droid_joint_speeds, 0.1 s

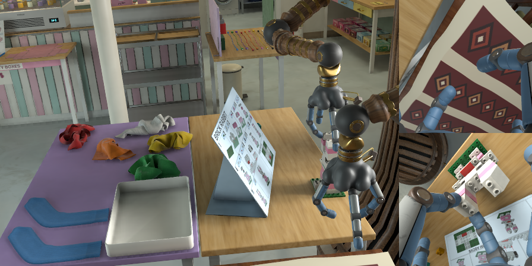R joints -10 61 -90 98 61 -93 110, 372 281 209, 0 0 -100, 100 -6 0, 25, tips 0 -23 178, 116 0 177, 0 22 178, -116 0 176. L joints 96 80 -114 94 77 -67 -6, 452 706 158, 0 0 -100, -99 15 0, 53, tips 0 36 166, 146 0 158, 0 -36 166, -146 0 158. Torso joints 530. Base. Camera 858 1739 909, -2 -91 -41, -99 6 -8

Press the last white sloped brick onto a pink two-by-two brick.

[0.00, 0.00, 0.00, 0.00, 0.00, 0.00, 0.00, 0.95, 0.000, 0.000, 0.000, 0.000, 0.000, 0.000, 0.000, 0.000, 0.000, 0.000, 0.000, 0.000, 0.00, 0.00, 0.00, 0.00, 0.00, 0.00, 0.00, 0.73, 0.000, 0.000, 0.000, 0.000, 0.000, 0.000, 0.000, 0.000, 0.000, 0.000, 0.000, 0.000, 0.000, 0.000, 0.000, 0.00]
